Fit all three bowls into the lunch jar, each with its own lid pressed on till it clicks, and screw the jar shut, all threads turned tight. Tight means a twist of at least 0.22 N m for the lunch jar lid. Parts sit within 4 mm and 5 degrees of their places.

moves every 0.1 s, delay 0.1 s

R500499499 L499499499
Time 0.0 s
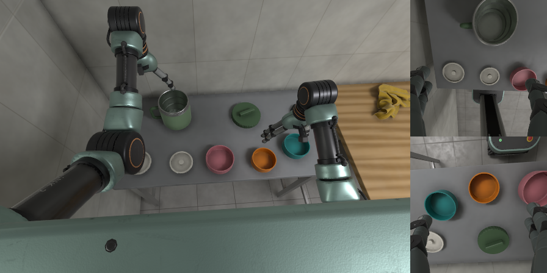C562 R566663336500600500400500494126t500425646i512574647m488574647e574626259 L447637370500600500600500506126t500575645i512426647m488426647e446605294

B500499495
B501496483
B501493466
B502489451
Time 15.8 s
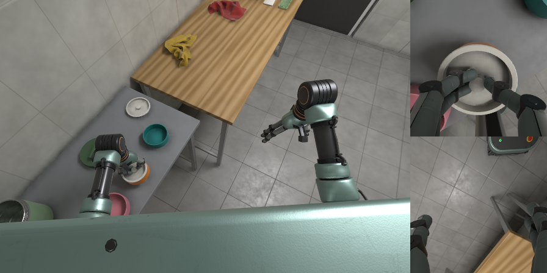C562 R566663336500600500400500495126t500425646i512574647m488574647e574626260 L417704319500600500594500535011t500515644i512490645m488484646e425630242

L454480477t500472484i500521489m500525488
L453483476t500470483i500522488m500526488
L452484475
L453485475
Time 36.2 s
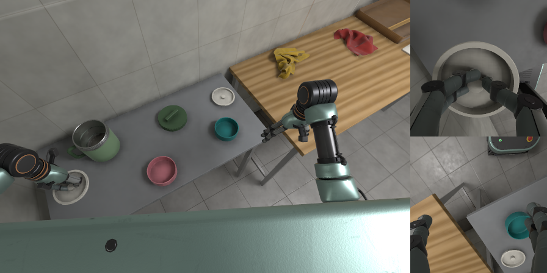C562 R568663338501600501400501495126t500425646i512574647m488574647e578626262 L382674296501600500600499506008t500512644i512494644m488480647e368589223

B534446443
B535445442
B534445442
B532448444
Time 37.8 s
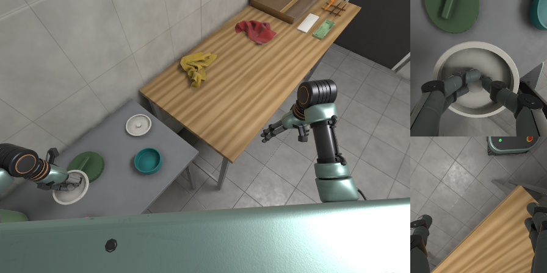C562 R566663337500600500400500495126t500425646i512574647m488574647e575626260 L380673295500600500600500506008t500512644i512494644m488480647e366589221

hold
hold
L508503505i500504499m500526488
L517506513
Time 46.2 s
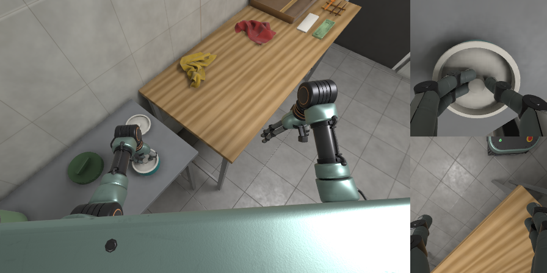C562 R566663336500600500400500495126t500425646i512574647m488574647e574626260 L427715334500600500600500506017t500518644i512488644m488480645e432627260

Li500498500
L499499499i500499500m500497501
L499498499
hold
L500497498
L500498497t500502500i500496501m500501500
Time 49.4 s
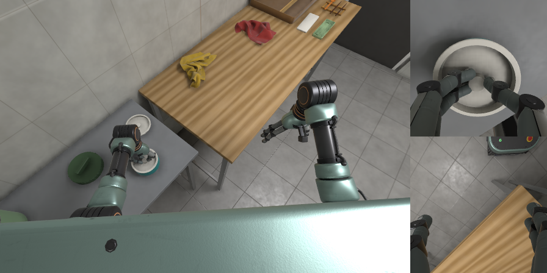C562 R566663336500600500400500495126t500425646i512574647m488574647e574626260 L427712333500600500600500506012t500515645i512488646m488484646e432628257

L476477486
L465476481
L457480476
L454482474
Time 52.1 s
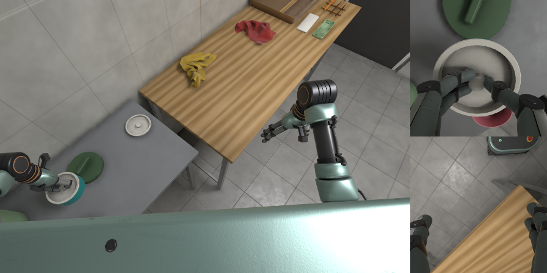C562 R566663337500600500400500495126t500425646i512574647m488574647e575626260 L362689297500600500600500506012t500515645i512488646m488484646e373600224

L509499505500502500500 B502504508
L511499508500503500500 B502506511
L513499510500503500500 B502507513
L517499511500503499500 B502508516
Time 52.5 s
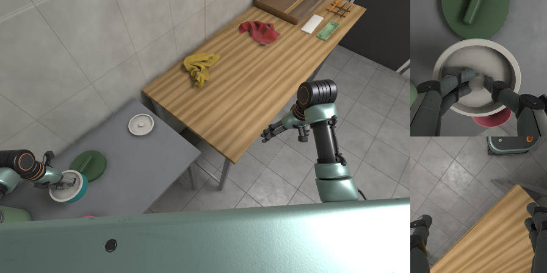C562 R566663337500600500400500495126t500425646i512574647m488574647e574626260 L365689300500600500600500504012t500515645i512488646m488484646e375603225

L519499511500503500500 B503508518
L521499513501504500500 B503509519
L523499514501504500500 B504510521
L524499514500504500500 B504511522
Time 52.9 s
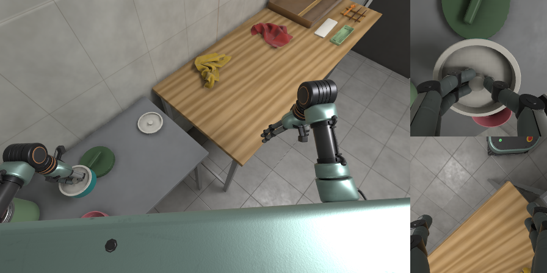C562 R566663337500600500400500495126t500425646i512574647m488574647e575626260 L373689305500600500600500499012t500515645i512488646m488484646e381610228

L526499514500505500500 B504512523
L526499515500505500500 B504512523
L527498514500505500500 B504512524
L528498513500504500500 B504512525
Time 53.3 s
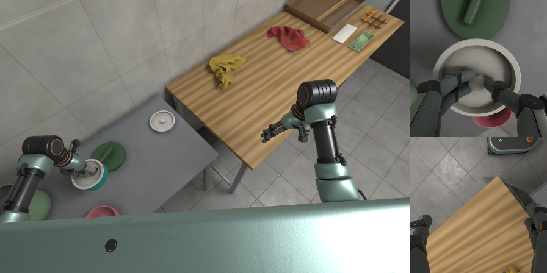C562 R566663336500600500400500495126t500425646i512574647m488574647e575626260 L383689311500600500600500492012t500515645i512488646m488484646e390617233

L528499513500505500500 B504512524
L527499513500505500500 B504511523
L526499511500504500500 B503511523
L524499510500504500500 B503510521
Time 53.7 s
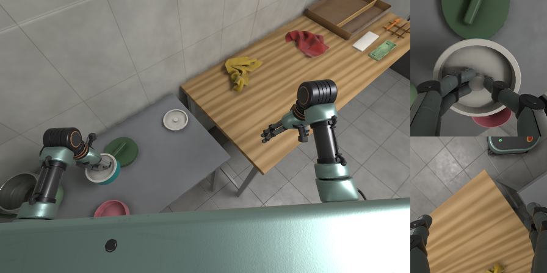C562 R566663336500600500400500495126t500425646i512574647m488574647e575626260 L395689317500600500599500485012t500515645i512488646m488484646e400623238

L523498508500504500500 B503509519
L522498508500504500500 B503509518
L519499507501503500500 B503508516
L516499505501502500500 B502507513
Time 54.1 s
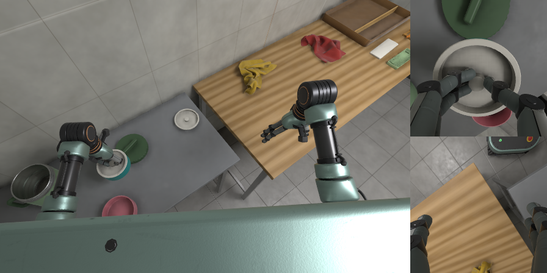C562 R566663336500600500400500495126t500425646i512574647m488574647e575626260 L404689321500600500598500480012t500515645i512488646m488484646e410627242

L513499504500502500500 B502505511
L510498503 B501504508
L507498501500501500500 B501502506
hold
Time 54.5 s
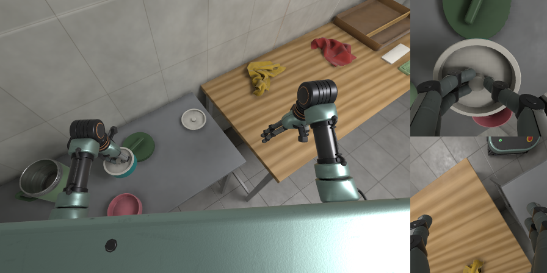C562 R566663336500600500400500495126t500425646i512574647m488574647e575626260 L410689323501600500597499477012t500515645i512488646m488484646e415628244

hold
Lt500471484i500524488
hold
L500499499
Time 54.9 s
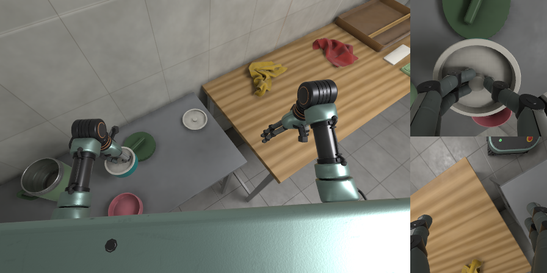C562 R566663336500600500400500495126t500425646i512574647m488574647e574626260 L410689324500600500597500477012t500515645i512488646m488484646e415628244

hold
hold
L489493496
L478486494
L465481491
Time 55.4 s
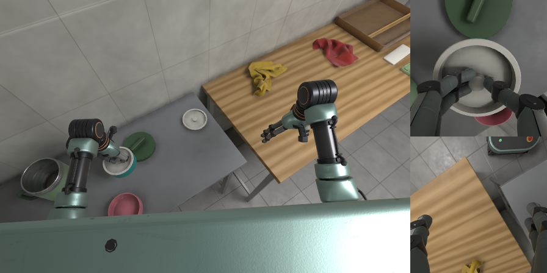C562 R566663336500600500400500495126t500425646i512574647m488574647e574626260 L407687323500600500597500477012t500515645i512488646m488484646e414628243

L457478489
L452476488
L451476488
L448478487
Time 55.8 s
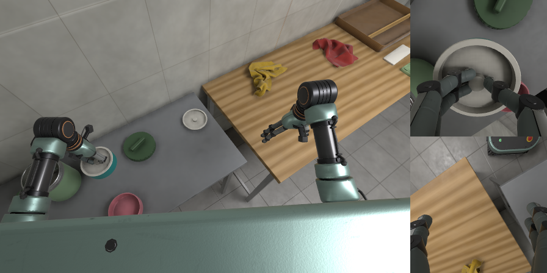C562 R566663336500600500400500495126t500425646i512574647m488574647e575626260 L390679319500600500597500477012t500515645i512488646m488484646e396621240

L449481488
L447483488
L445485489
L445489489
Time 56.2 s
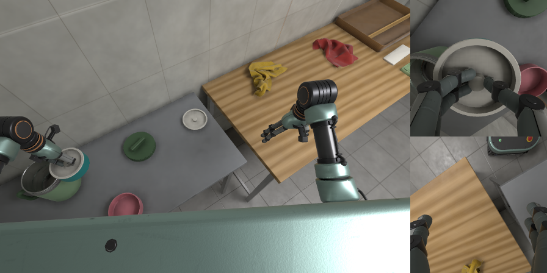C562 R566663336500600500400500495126t500425646i512574647m488574647e575626260 L368671314501600500597499477012t500515645i512488646m488484646e376605236

L445492489500500501500
L449497490
L453501490
L465508493
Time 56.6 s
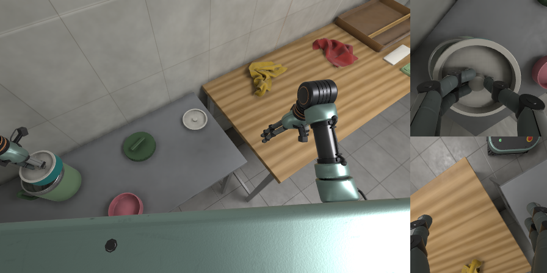C562 R566663337500600500400500495126t500425646i512574647m488574647e575626260 L346670311500600500597500477012t500515645i512488646m488484646e367593236

L480512496
L492510497
hold
hold
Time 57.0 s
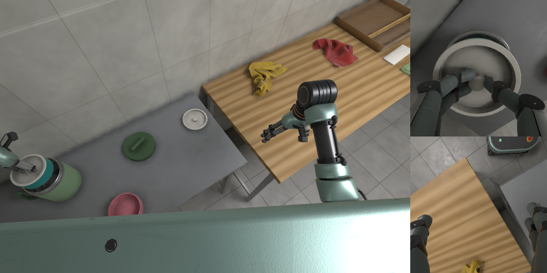C562 R566663336500600500400500495126t500425646i512574647m488574647e575626260 L338674309500600500597500477012t500515645i512488646m488484646e368594238

hold
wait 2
L501498499
L501497499
Lm500527487
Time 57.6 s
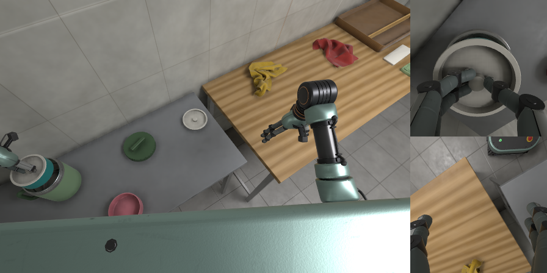C562 R566663336500600500400500495126t500425646i512574647m488574647e575626260 L338674309500600500597500477012t500515645i512488646m488484646e368594238

hold
hold
L502506499
L503514499
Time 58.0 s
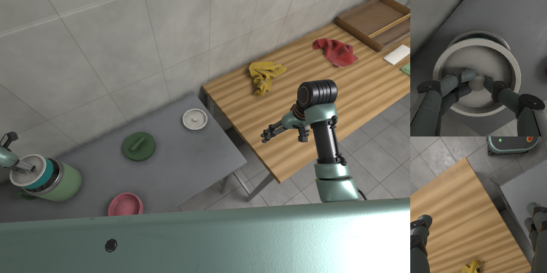C562 R566663336500600500400500495126t500425646i512574647m488574647e575626260 L337674309500600500597500477011t500515645i512488646m488484646e367594238

L503522499
L502526499
L502529499
L501528499
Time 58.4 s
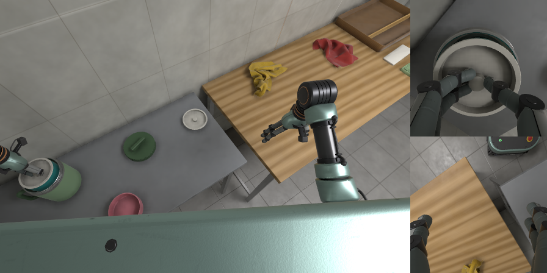C562 R566663336500600500400500495126t500425646i512574647m488574647e575626260 L338684309500600500597500477011t500515645i512488646m488484646e372600241

L501526499
L501524499
L501520499
L501517499
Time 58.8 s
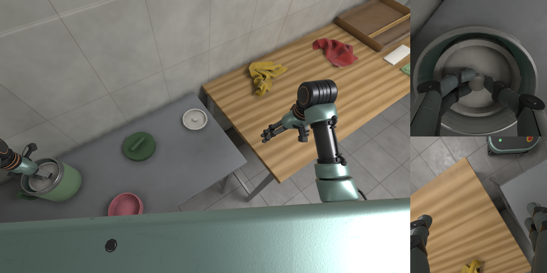C562 R566663336500600500400500495126t500425646i512574647m488574647e575626260 L338695309500600500597500477011t500515645i512488646m488484646e377606246

L501514499
L501511499
L501505499
L501501499
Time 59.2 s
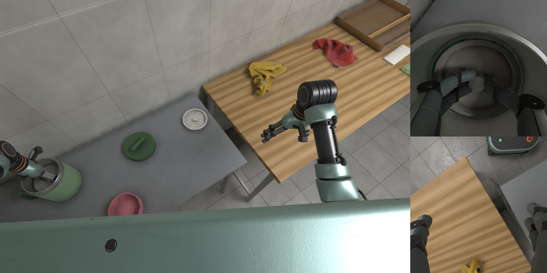C562 R566663336500600500400500495126t500425646i512574647m488574647e575626260 L338701309500600500597500477011t500515645i512488646m488484646e380608251

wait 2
Lt500477489i500518491m500521491
L501500499t500492497i500507498m500507498
L501499499t500501500i500499500m500499500
L501498499t500502500i500498500m500498500
Lt500503500i500497500m500497500
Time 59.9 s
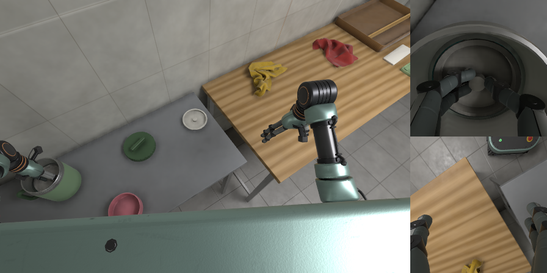C562 R566663337500600500400500495126t500425646i512574647m488574647e575626260 L338701309500600500597500476014t500516645i512487646m488483646e380608251

L501497498t500504500i500496500m500496500
L501494498t500507500i500490500m500493500
L501490498i500490500
L501481499i500494500m500498500
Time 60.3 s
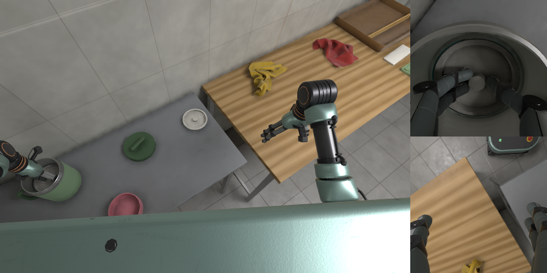C562 R566663336500600500400500495126t500425646i512574647m488574647e575626260 L338700309500600500597500477023t500521645i512483646m488479646e380608250

L501473499
L503466499
L507462499
L522465500
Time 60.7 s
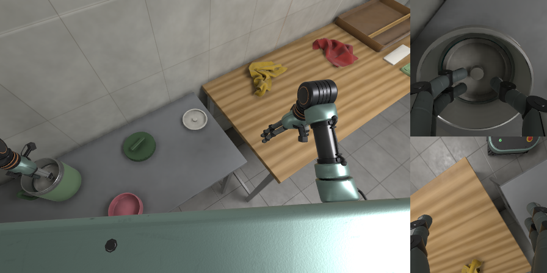C562 R566663336500600500400500495126t500425646i512574647m488574647e575626260 L338691309500600500597500477031t500525645i512476646m488476646e376604244

L538473502
L549480502
L553485502
L553489502
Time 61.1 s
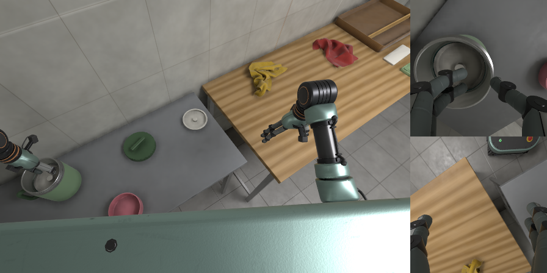C562 R566663337500600500400500495126t500425646i512574647m488574647e575626260 L351679310499600500597501477031t500525645i512476646m488477646e372600235

L552490503
L544492502
L534493501
L519495500
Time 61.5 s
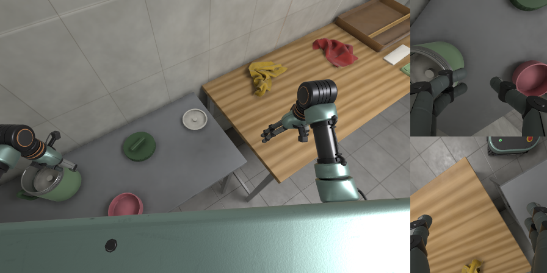C562 R566663337500600500400500495126t500425646i512574647m488574647e575626260 L372675311499600500597501477031t500525645i512476646m488477646e376605232

L508498500
hold
hold
hold
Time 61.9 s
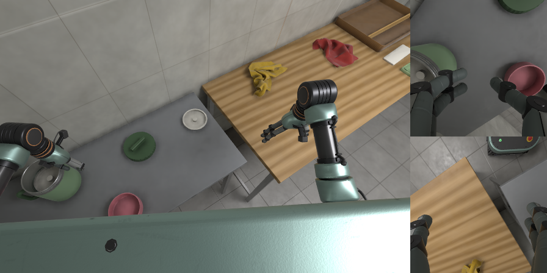C562 R566663337500600500400500495126t500425646i512574647m488574647e575626260 L377674311500600500597500477031t500525645i512476646m488477646e378607232

hold
B500500502
B501500509
B502499519
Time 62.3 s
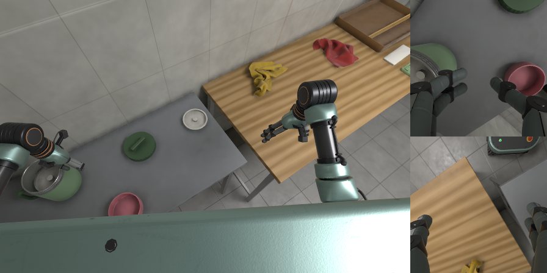C562 R566663337500600500400500495126t500425646i512574647m488574647e575626260 L377674311500600500597500477031t500525645i512476646m488477646e378607232

L500499499 B503498529
B504498539
B504498548
B505498557
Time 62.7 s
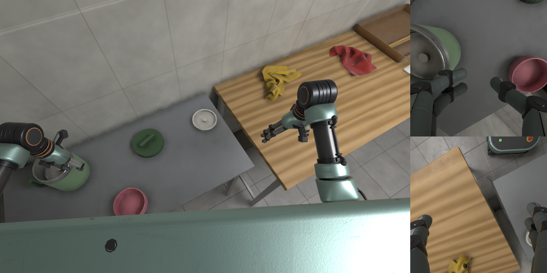C562 R566663337500600500400500495126t500425646i512574647m488574647e575626258 L377674311500600500597500477031t500525645i512476646m488477646e378607234

B506497563
B507497570
B507497576
B508497580
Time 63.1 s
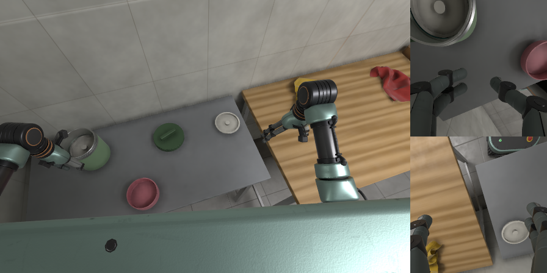C562 R566663337500600500400500495126t500425646i512574647m488574647e575626258 L377674311500600500597500477031t500525645i512476646m488477646e378607235

B508497583
B508497585
B508497584
B508496582
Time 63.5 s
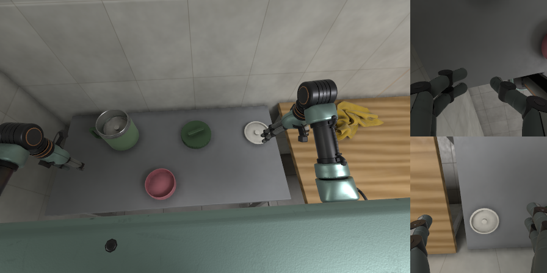C562 R566663336500600500400500495126t500425646i512574647m488574647e575626257 L377674311500600500597500477031t500525645i512476646m488477646e378607235

B508496581
B507497577
B507497572
B506497566
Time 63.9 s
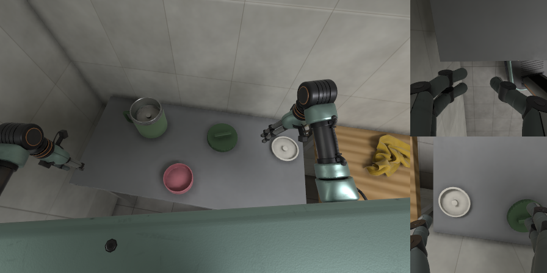C562 R566663336500600500400500495126t500425646i512574647m488574647e575626258 L377674311500600500597500477031t500525645i512476646m488477646e377607235

B506498560
B505498551
B504498542
B503498532
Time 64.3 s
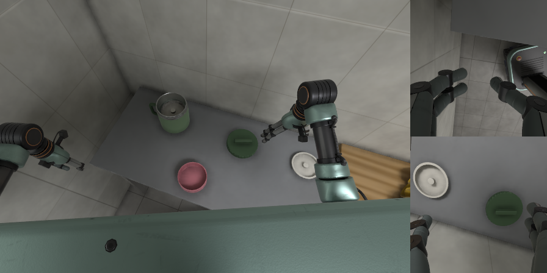C562 R566663336500600500400500495126t500425646i512574647m488574647e575626259 L377674311500600500597500477031t500525645i512476646m488477646e378607233

B502499524
B501500512
hold
hold
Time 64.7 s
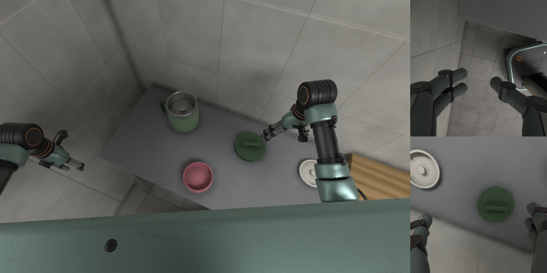C562 R566663336500600500400500495126t500425646i512574647m488574647e575626260 L377674311500600500597500477031t500525645i512476646m488477646e378607232

hold
hold
R510506496t500508500i500492500m500492500
R520513493t500512500i500488500m500488500
R531520490t500511500i500489500m500489500
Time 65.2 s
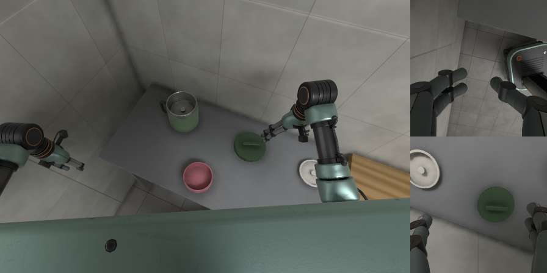C562 R567664336500600500400500494126t500426646i512572647m488572647e576626259 L377674311500600500597500477031t500525645i512476646m488477646e378607232

R537524488t500509499i500490499m500490499
R541528487t500507500i500489500m500489500
R542530486t500506500i500489500m500489500
R541531486t500506500i500488500m500488500
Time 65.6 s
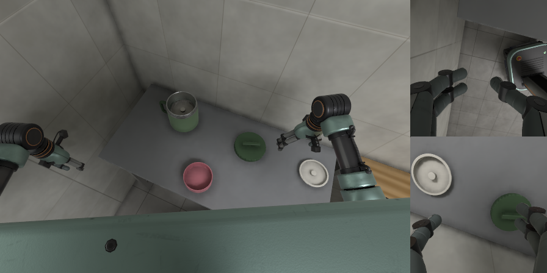C562 R581674332500600500400500495100t500440646i512557647m488557647e589622253 L377674311500600500597500477031t500525645i512476646m488477646e377607232

R541533486t500507500i500489500m500489500
R540533487t500507500i500489500m500489500
R540534488t500508500i500488500m500488500
R538535488t500508500i500488500m500488500
